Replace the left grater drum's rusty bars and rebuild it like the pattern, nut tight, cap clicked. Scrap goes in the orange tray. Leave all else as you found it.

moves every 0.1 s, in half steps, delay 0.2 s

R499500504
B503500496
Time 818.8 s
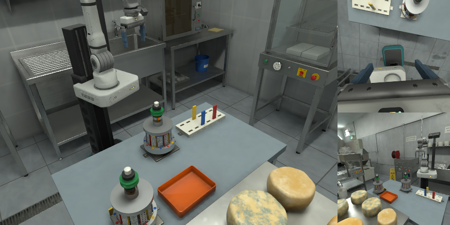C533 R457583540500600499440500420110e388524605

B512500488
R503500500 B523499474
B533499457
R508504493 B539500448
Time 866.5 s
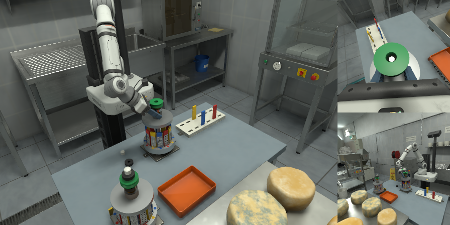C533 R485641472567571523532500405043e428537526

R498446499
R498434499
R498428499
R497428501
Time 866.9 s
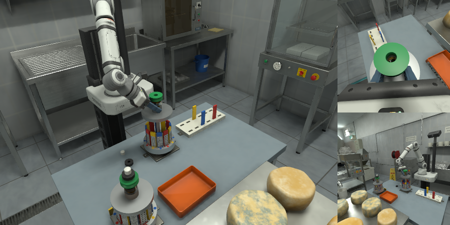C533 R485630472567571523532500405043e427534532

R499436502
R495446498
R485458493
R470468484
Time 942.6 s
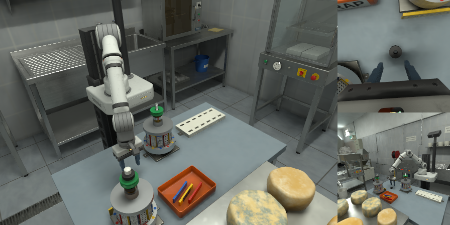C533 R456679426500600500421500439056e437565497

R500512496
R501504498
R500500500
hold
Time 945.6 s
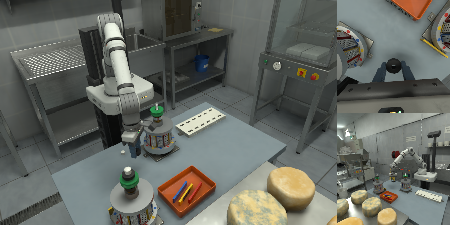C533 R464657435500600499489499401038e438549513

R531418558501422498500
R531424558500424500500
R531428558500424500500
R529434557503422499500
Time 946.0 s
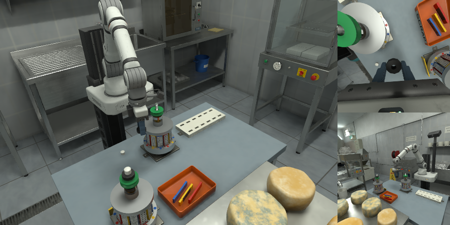C533 R470639447500600499545500411038e437539526

R529444557503422499500
R528452554500422500500
R527460552500422500500
R526470549501422498500
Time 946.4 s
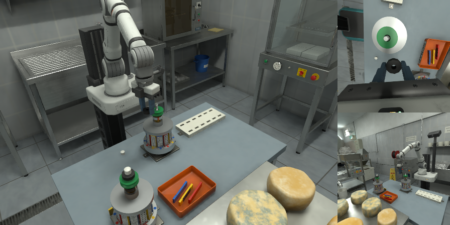C533 R477626460500600500587500450038e436533538

R522484545503422499500
R519498537500426500500
R512516523500442500500
R506530511501460498500
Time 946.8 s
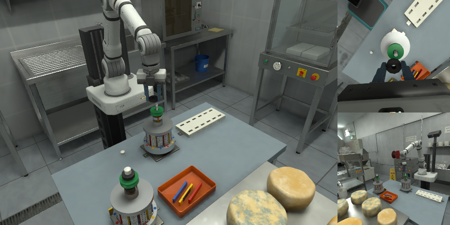C533 R481620469500600500600500499038e435531543

R503522503501478498500
R500508500
hold
hold
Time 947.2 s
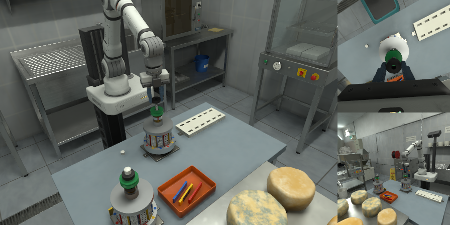C533 R483625472500600500595500531038e436531544

hold
hold
R500500500
R500504500
R500508500
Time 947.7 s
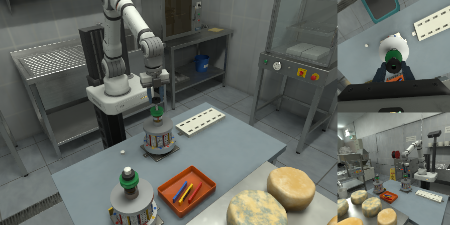C533 R483625472500600500595500531038e436531544

R500510500
R500510500
R499510502
R499512502
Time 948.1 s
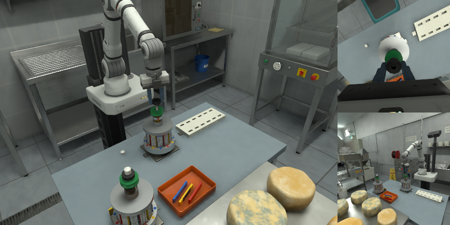C533 R483627472500600500595500531038e436531543

R500512500
R500512500
R500510500
R499510502
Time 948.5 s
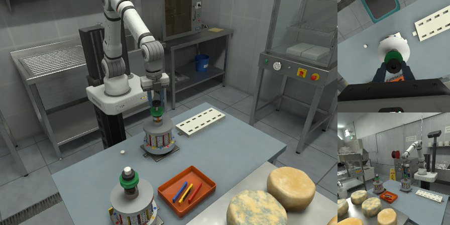C533 R483629472500600500595500531038e437532543

R500510500
R500512500
R500510500
hold
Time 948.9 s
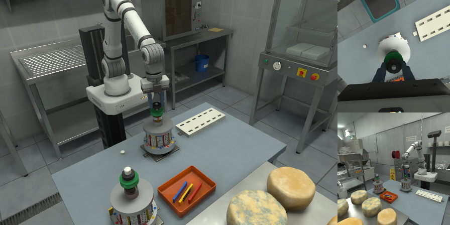C533 R483632472500600500595500531038e438532542

hold
R500506500502514501500
R500506500502532501500
R500506500500550500500
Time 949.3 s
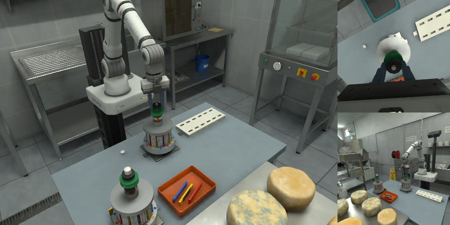C533 R483632472500600500596500528038e438532542

R500506500499566502500
R498506499501582503500
R498506499499596502500
R498506499499606502500
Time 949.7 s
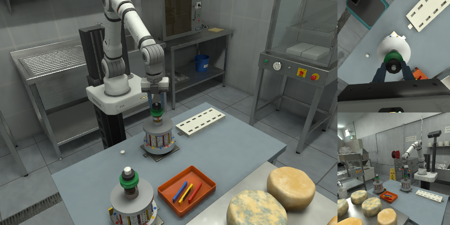C533 R483632472500600500598500482038e438532542

R497506501501612503500
R497506501501614503500
R497506501501614503500
R497506501501614503500
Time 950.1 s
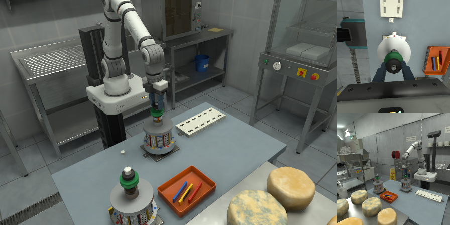C533 R483632472501600500564499423038e438532542

R497506501501616503500
R497506501501616503500
R497506501501614503500
R497506501503614503500
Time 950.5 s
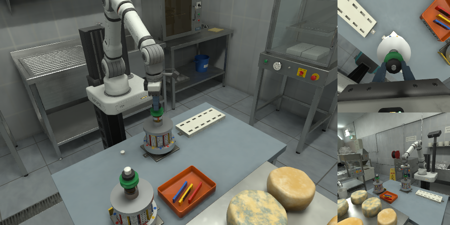C533 R483632472501600499475499403038e437532542

R497506501504616502500
R497506501502616501500
R499506502502614501500
R499506502502614501500
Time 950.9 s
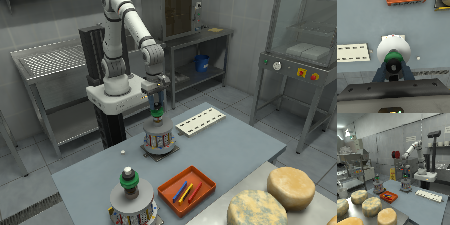C533 R483632472500600499417500445038e438532542

R499506502502614501500
R499506502502616501500
R499506502502616501500
R499506502502614501500
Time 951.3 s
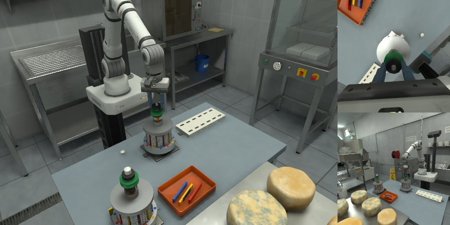C533 R483632472500600499406500534038e438532542

R499506502502614501500
R499506502502616501500
R499506502501616503500
R499506502501614503500
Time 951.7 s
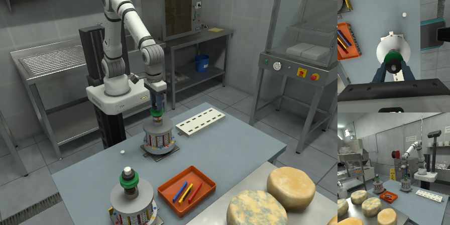C533 R483632472500600500463500593038e438532542

R499506502502612501500
R499506502502604501500
R499506502501588503500
R499506502501566503500
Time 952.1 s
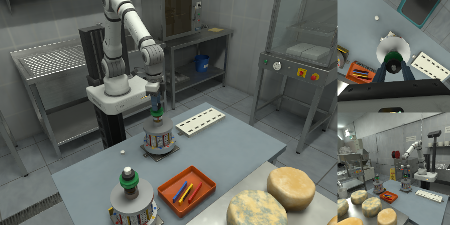C533 R483632472500600500533500594038e438532542

R499506502502546501500
R500506500502524501500
hold
hold
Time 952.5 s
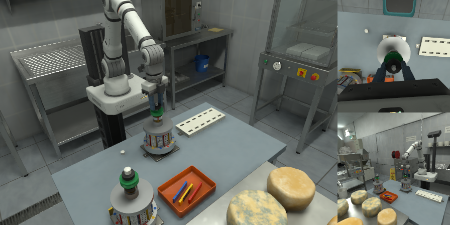C533 R483632472500600500570500572038e438532542

R501500498500500500500
hold
hold
hold
R500500500
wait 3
R500500500500494500510
R500502500502466501508
R500506500502432501500
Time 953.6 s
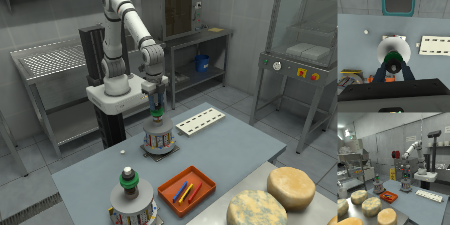C533 R483632472500600499569500572040e438532542

R500504500501404498500
R499502502501388498500
R497498501501380498500
R500500500500378500500
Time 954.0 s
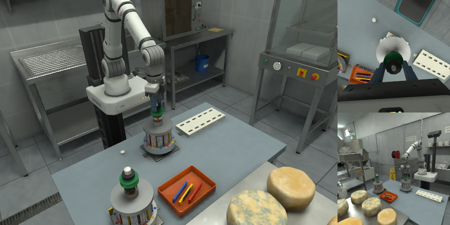C533 R483633472500600500512500599046e438532541

R500500500500380500500
R500500500501380498500
R500498500501378498500
R500498500501378498500
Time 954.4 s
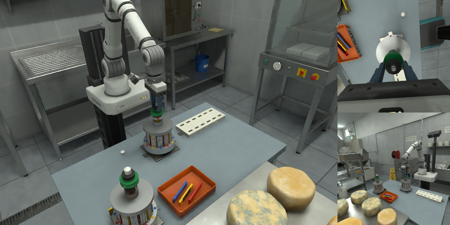C533 R483633472500600500438500579046e438532541

R499500502500378500500
R500500500500378500500
R500500500501378498500
R500500500501380498500
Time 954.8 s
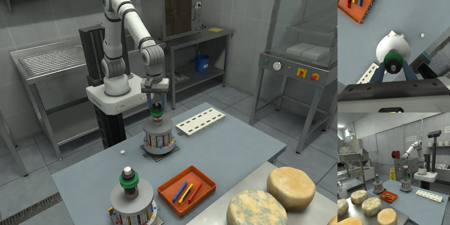C533 R483633472500600500401500489046e438532542

R500500500500380500500
R500498500500378500500
R500498500500378500500
R498500499501380498500
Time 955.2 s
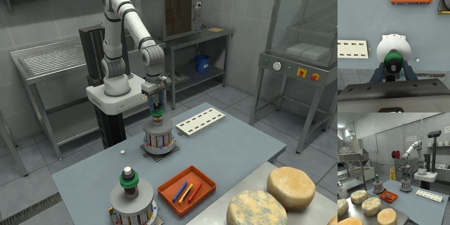C533 R483633472500600500447500415046e438532541

R499500502501380498500
R500500500500378500500
R500498500500378500500
R500498500501380498500
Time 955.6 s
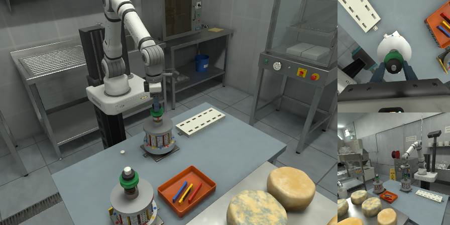C533 R483633472500600500532500405046e438532541

R500500500501394498500
R500500500500420500460
R500500500500484500460
R500500500500550500460
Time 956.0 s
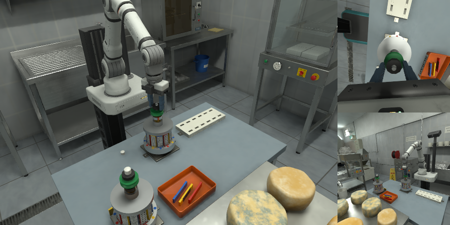C533 R483633472500600500589500454046e438532541

R500500500500594500460
R499500502499614502490
R497500501499620502490
R497500501499620502490
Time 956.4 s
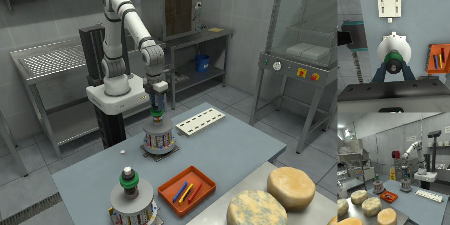C533 R483633472500600500550500413039e438532541

R497500501499622502500
R497500501499622502500
R497500501499622502500
R497500501501622503500
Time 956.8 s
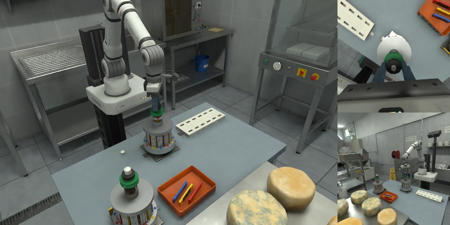C533 R483633472501600500463500407039e438532542

R497500501501622503500
R497500501501620503500
R499500502501620503500
R499500502501622503500
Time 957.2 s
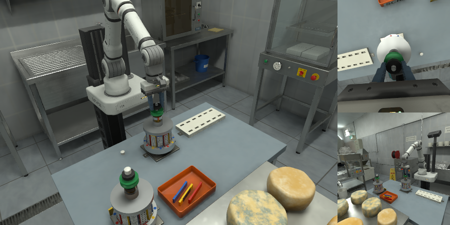C533 R483633472501600500405501470039e438532542

R499500502500622504500
R499500502500622504500
R499500502501622503500
R499500502501622503500
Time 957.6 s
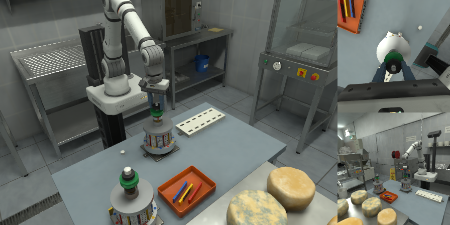C533 R483633472501600500412501547039e438532542

R499500502501622503500
R499500502501620503500
R499500502502620501500
R499500502502620501500
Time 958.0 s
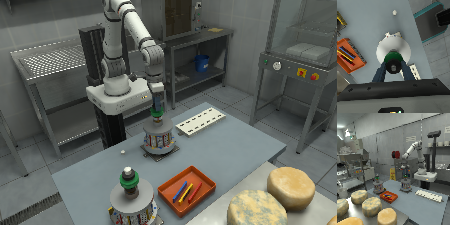C533 R483633472500600499492501600039e438532542

R499500502502608501500
R499500502502588501500
R499500502502552501500
hold
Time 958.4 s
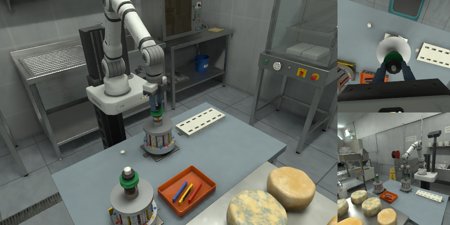C533 R483633472500600499559501581039e438532542

hold
hold
R499500502502466501510
R499500502503428499507
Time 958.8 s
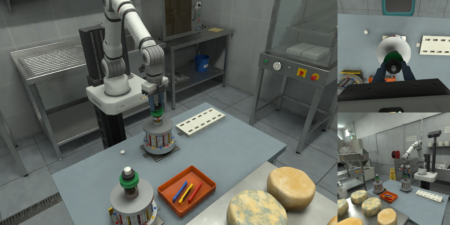C533 R483633472500600499571501571039e438532542

R499500502503400499500
R498498499501386498500
R501498498500380500500
R500500500500380500500
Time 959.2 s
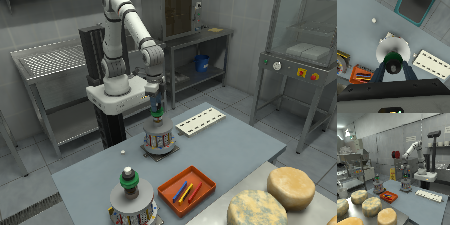C533 R483633472500600500511500599046e438532541

R500500500501378498500
R500500500501378498500
R500498500501378498500
R500500500500380500500
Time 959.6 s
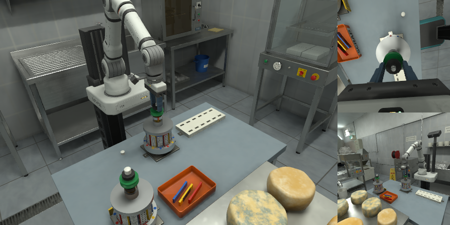C533 R483633472500600500429500571046e438532541

R500500500500380500500
R499500502500378500500
R500500500501378498500
R500500500501378498500
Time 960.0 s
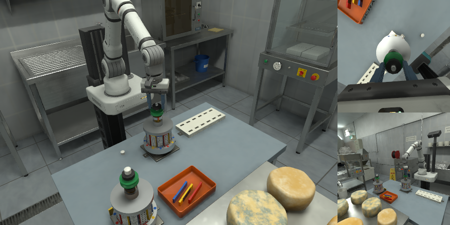C533 R483633472500600500401500489046e438532542

R500500500500378500500
R500498500500380500500
R500498500500380500500
R498500499500378500500
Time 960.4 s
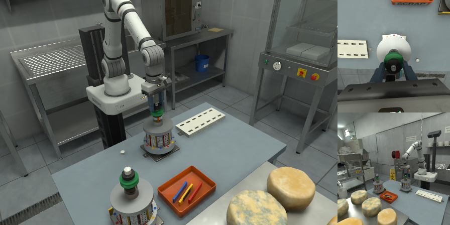C533 R483633472500600500446500416046e438532541

R500500500501378498500
R499500502501378498500
R500500500500380500500
R500500500500382500500
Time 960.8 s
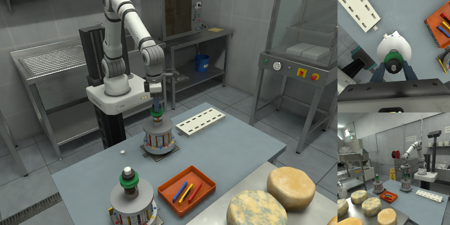C533 R483633472500600500533500406046e438532541

R500500500500394500500
R500500500501418498460
R500498500500482500460
R500500500500550500460
